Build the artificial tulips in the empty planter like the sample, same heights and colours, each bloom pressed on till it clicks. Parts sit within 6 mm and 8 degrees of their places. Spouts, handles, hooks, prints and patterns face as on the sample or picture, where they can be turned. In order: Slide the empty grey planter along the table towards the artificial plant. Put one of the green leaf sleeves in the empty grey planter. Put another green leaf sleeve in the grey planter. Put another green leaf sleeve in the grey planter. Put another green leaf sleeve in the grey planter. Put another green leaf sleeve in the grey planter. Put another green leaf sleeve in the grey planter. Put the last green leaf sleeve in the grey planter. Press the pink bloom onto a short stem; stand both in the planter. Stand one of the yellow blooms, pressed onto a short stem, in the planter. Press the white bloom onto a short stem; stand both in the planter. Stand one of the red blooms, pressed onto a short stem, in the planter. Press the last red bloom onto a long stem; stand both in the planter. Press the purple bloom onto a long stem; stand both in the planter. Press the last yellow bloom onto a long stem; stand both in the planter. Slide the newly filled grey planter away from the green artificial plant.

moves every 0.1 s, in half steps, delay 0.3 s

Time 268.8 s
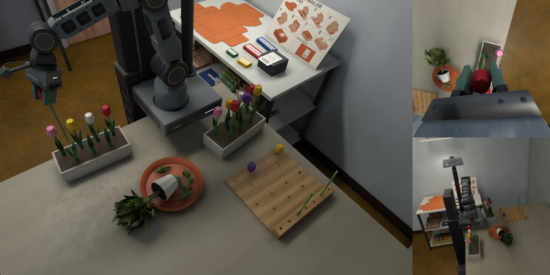C550 R383664419480593469417500555034e463604481

R500562503502500501500
R500560503
R500550500
R500538500
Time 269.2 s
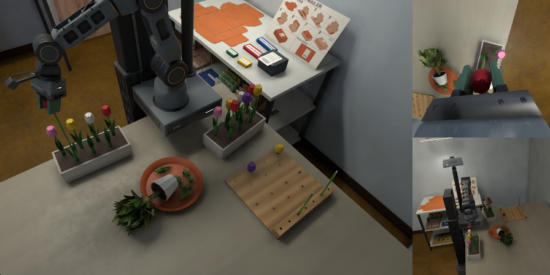C550 R383676419480593469417500555034e461604480

R500526500
R502520501
hold
R500504500
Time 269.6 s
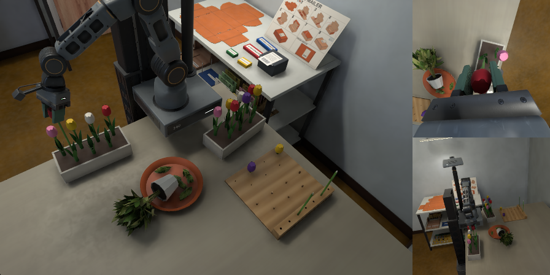C550 R383686419479593470417499555034e458605478

hold
hold
R499512502
R499522502
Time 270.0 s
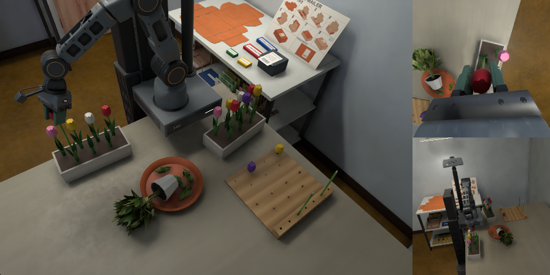C550 R383688420479593470417499555034e457605478

R499526502
R500522500
R502520501
R500516500
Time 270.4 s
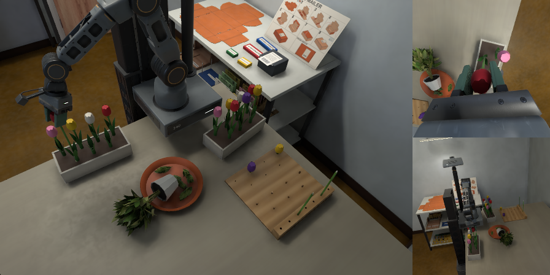C550 R383690420479593470417499555034e456606477

hold
R500506500
R500506500
hold
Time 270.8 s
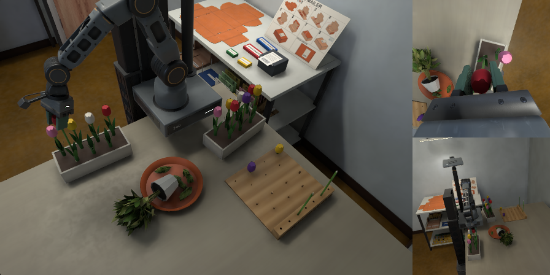C550 R383694420479593470417499555034e455606476

hold
R500500500
R500494500
R498490499
R498494496
R498500496
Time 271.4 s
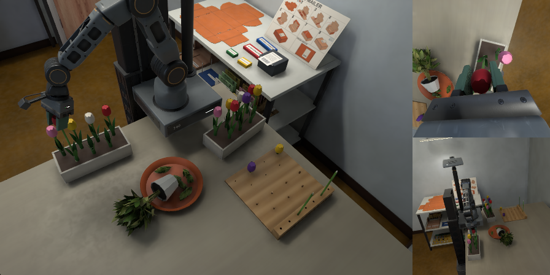C550 R383694420479593470417499555034e455606476

R498506499
R500510500
R500512500
R500512500
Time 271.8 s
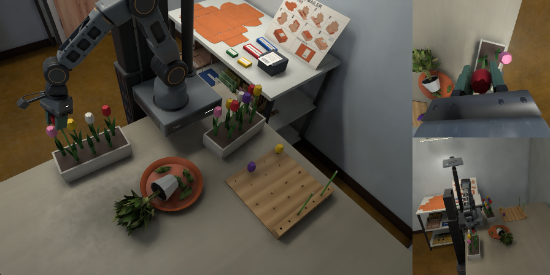C550 R383693419479593470417499555034e455606476

R500508500
R500504500
hold
hold
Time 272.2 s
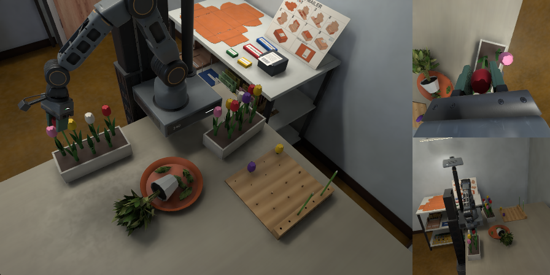C550 R383696419479593470417499555034e454607475

R500512500
R500526500
R500530500
R500526500
R502516501
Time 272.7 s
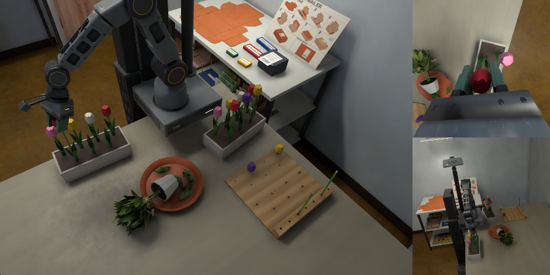C550 R383696419479593470417499555034e453607475

R500506500
hold
hold
R500500500
